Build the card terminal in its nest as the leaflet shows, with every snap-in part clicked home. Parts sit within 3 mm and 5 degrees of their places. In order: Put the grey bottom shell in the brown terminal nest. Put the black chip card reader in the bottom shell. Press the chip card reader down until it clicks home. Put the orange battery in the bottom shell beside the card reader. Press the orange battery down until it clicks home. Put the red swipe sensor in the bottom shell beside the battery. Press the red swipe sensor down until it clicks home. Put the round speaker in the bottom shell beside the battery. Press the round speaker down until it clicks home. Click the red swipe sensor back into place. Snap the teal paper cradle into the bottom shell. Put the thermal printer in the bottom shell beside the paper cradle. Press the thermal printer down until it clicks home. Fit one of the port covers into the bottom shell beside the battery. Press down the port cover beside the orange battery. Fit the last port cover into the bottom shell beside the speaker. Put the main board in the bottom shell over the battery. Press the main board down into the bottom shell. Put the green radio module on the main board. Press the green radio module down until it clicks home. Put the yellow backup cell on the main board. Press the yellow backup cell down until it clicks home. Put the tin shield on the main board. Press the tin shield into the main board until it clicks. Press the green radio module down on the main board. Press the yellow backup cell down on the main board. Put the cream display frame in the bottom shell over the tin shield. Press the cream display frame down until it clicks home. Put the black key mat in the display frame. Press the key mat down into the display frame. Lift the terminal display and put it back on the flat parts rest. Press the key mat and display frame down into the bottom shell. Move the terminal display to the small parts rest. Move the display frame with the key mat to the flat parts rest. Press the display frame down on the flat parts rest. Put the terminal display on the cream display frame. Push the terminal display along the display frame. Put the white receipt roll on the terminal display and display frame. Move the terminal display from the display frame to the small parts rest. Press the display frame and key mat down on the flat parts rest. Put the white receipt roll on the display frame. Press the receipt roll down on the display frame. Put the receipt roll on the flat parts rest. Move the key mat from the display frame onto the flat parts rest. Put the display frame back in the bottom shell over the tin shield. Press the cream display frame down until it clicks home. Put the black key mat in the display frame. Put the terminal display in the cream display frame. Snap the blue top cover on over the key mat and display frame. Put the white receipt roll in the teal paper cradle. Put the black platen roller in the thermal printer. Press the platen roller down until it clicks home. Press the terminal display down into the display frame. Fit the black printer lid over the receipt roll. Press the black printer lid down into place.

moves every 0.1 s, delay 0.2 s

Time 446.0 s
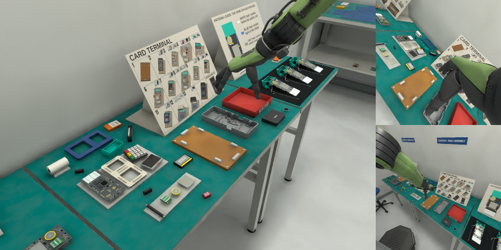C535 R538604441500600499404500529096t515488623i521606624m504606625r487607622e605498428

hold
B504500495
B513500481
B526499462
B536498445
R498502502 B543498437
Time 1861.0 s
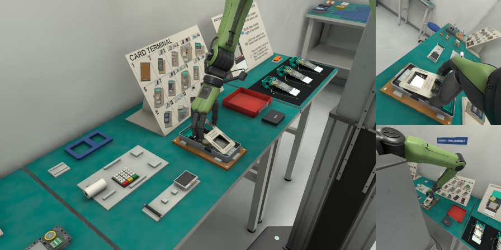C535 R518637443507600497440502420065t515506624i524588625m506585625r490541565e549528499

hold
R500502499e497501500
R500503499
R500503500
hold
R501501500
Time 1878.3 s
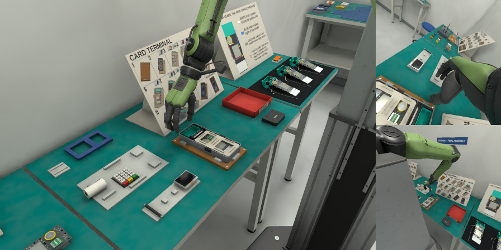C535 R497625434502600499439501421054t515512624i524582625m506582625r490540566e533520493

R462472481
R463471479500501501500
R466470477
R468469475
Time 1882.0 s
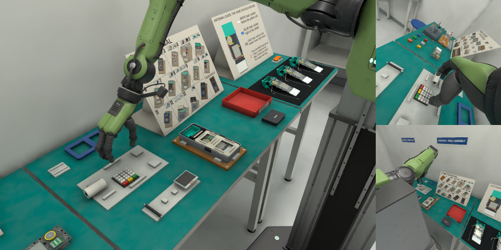C535 R458628404500600500436500423062t515508624i524586625m506586625r490540566e502523457

R499526499e500523500
R499524499e500523501
R499520499e501523503
R499515499e502519504
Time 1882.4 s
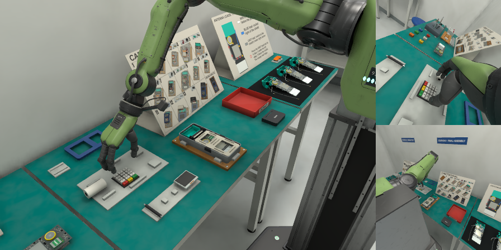C535 R458638404500600500436500423062t515508624i524586625m506586625r490540566e502533457

R500509499
hold
hold
hold
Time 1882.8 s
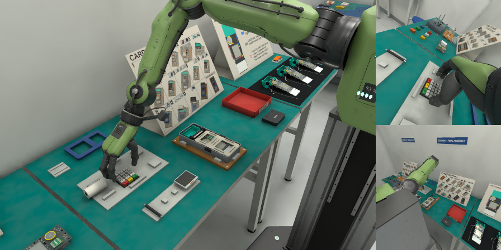C535 R457645404500600498436499423062t515508624i524586625m506586625r490540566e502541458

hold
hold
hold
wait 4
R501500501
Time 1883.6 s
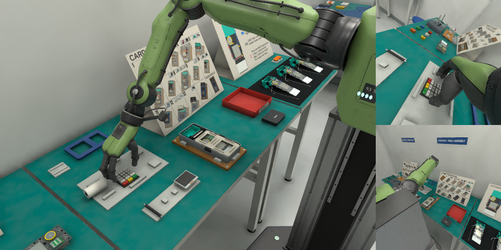C535 R458645403500600499436499423062t515508624i524586625m506586625r490540566e502541458

R501500501500499501500
hold
hold
hold
hold
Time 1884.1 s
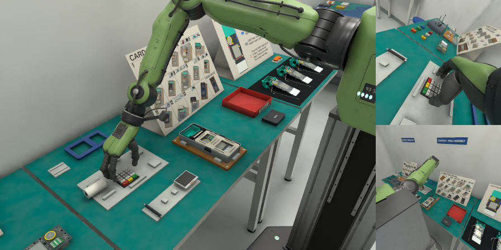C535 R458645404499600498437498423062t515508624i524586625m506586625r490540566e502541458

R500501500
R500506501e500507501
R500511500e500512501
R500511500e500512501
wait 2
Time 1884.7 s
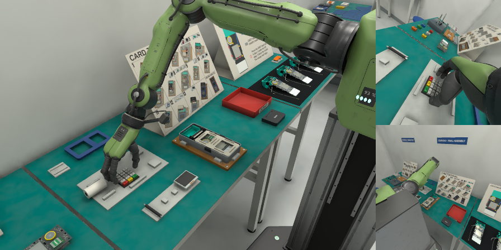C535 R458648404499600498437498423062t515508624i524586625m506586625r490540566e502544459

hold
hold
hold
hold
R500501500
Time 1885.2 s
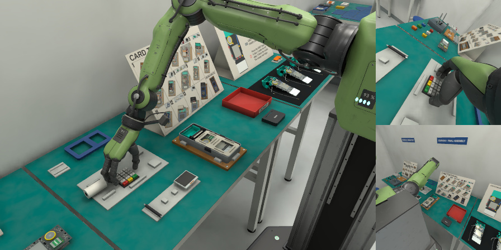C535 R458649404499600498437498423062t515508624i524586625m506586625r490540566e502545459

R500502500
R500503500
R500504499
R500503499
R500502500
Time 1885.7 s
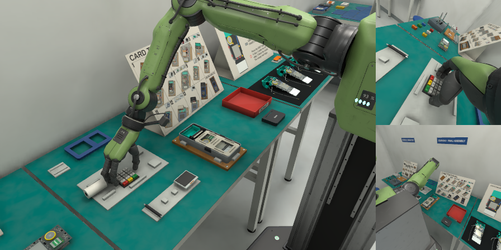C535 R458650404499600499437498423062t515508624i524586625m506586625r490540566e502546458

R500501500
hold
R500500500
hold
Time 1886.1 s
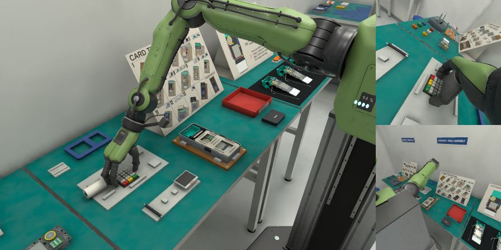C535 R458651404499600499437498423062t515508624i524586625m506586625r490540566e502547458

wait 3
Rt500507500i500492500m500493500
Ri500489500m500489500
Ri500495500m500495500
Rt500505500i500496500m500496500
hold
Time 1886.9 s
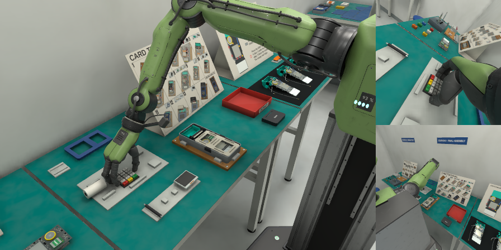C535 R458651404499600499437498423053t515511624i524579625m506579625r490540566e502546458

Rt500505500
Rt500504500
Rt500508499i500496499m500497499r500501498
Rt501511499i499495499m500495499r500500497
Rt501513499i499493499m500494499r500500497
Rm500494499r500500497
Rr500500497
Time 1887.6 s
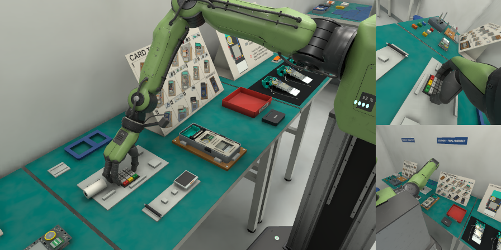C535 R458651404499600499437499423046t515514624i524575625m506576625r490540564e502546458

Rr500500497
hold
Rr500501497
hold
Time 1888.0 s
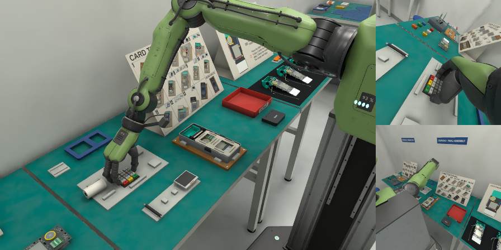C535 R458650404499600499437498423046t515514624i523575625m506576625r490540560e502546458

hold
Rr500501498
R501499500
R501493500e500493501
R500485500e500485501
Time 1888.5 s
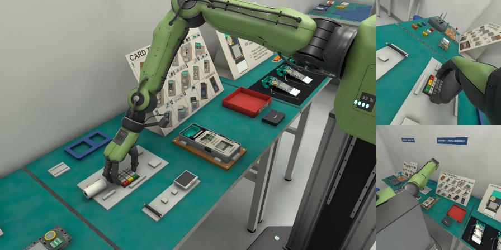C535 R458650404499600499437499423046t515514624i523575625m506576625r490541557e502546458

R500480500e500481500
R501482500e500483500
R501490500
hold
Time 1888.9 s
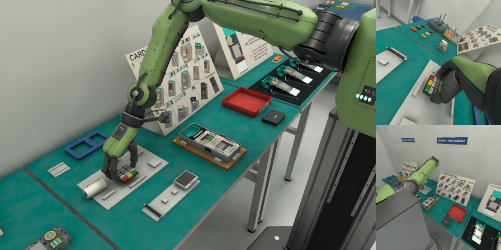C535 R457646404499600499437498423046t515514625i523575625m506576625r490542556e502541458

hold
hold
hold
hold
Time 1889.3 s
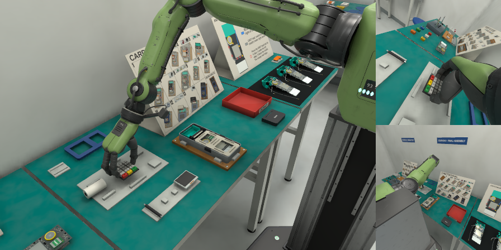C535 R458643404499600498437498423046t515514625i523575625m506576625r490542556e502539459

hold
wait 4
R500498500
R500494500e500493499
R500488500e500488500
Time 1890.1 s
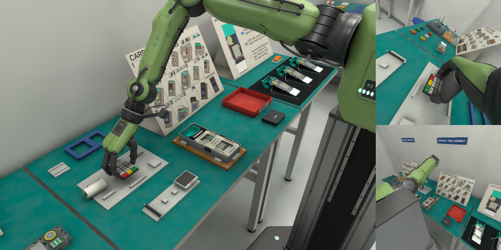C535 R458643404499600498437498423046t515514625i523575625m506576625r490542556e502539459

R501483500e500483500
R501478500e501480501
R501474500e501478502
R501471500e501477503
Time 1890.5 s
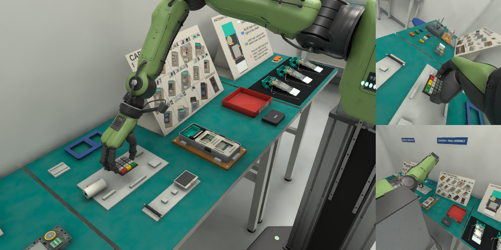C535 R457638404499600499437498423046t515514625i523575625m506576625r490542556e502535458

R501472501e501477502
R501473501e501477501
R501474501e500477500
R502473501e500477501
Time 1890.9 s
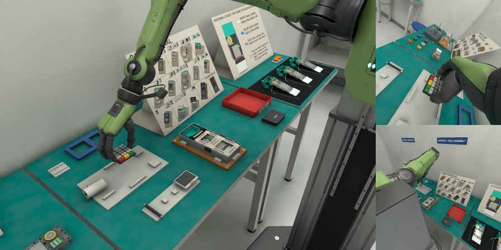C535 R457627404499600497437497422046t515514625i523575625m506576625r490542556e503525459

R502474501e500477501
R502474501e500477500
R502475501e500477499
R502473501e500477500
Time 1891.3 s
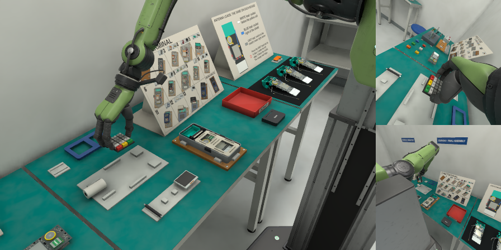C535 R457617404499600497437497422046t515514625i523575625m506576625r490542556e503515459

R501474501e500477500
R501474502e500477500
R502474502e500477500
R502474501e500477500
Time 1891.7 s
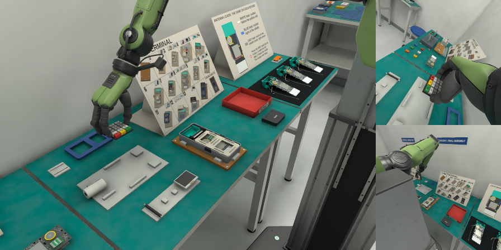C535 R457607404499600497437497422046t515514625i523575625m506576625r490542556e503505459

R502474501e500477499
R502474501e500477500
R502475501e500477499
R501478501e499477498
